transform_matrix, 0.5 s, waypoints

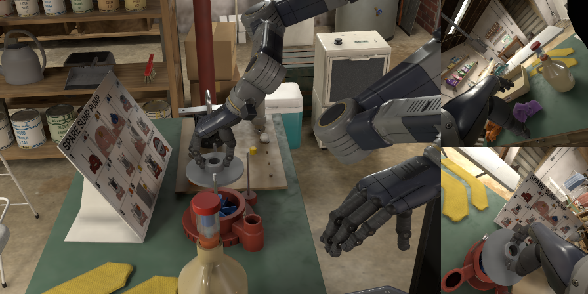R 526 -34 181, 0 0 -100, 95 -30 0, 36, tips 15 21 124, 24 72 126, 6 71 125, -10 43 56, -22 42 51. L 389 428 311, 26 8 -96, -96 1 -26, 96, tips 15 12 123, 21 -106 124, 4 -106 125, -13 -107 122, -28 -104 102. Base. Camera 670 916 789, -14 -85 -51, -98 19 -5
right matrix: 0.301 0.953 0.000 0.526 0.953 -0.301 -0.004 -0.034 -0.004 0.001 -1.000 0.181; gripper: 0.036; thumb: 0.015 0.021 0.124; index: 0.024 0.072 0.126; middle: 0.006 0.071 0.125; ring: -0.010 0.043 0.056; little: -0.022 0.042 0.051
left matrix: 0.008 -0.964 0.264 0.389 -0.996 0.014 0.084 0.428 -0.085 -0.264 -0.961 0.311; gripper: 0.096; thumb: 0.015 0.012 0.123; index: 0.021 -0.106 0.124; middle: 0.004 -0.106 0.125; ring: -0.013 -0.107 0.122; little: -0.028 -0.104 0.102
base: 0.000 0.000 0.000

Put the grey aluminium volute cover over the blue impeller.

right matrix: 0.303 0.953 0.003 0.525 0.953 -0.303 -0.003 -0.034 -0.002 0.004 -1.000 0.107; gripper: 0.021; thumb: 0.016 0.042 0.118; index: 0.023 0.061 0.123; middle: 0.006 0.061 0.122; ring: -0.011 0.042 0.056; little: -0.021 0.042 0.051
left matrix: 0.008 -0.964 0.265 0.389 -0.996 0.015 0.084 0.428 -0.085 -0.264 -0.961 0.311
